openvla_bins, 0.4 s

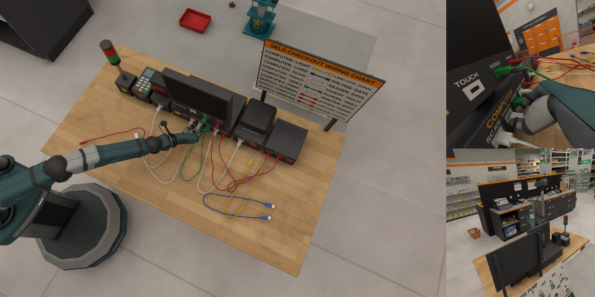R -120 -102 1310, 36 -59 72, 91 40 -12, 4, tips 14 34 124, 16 61 125, 7 45 64. Base. Camera 2088, 0 -35 -94

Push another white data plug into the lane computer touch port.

128 129 131 128 128 128 0 128 127 128 128 130 128 127 128 131 128 128 128
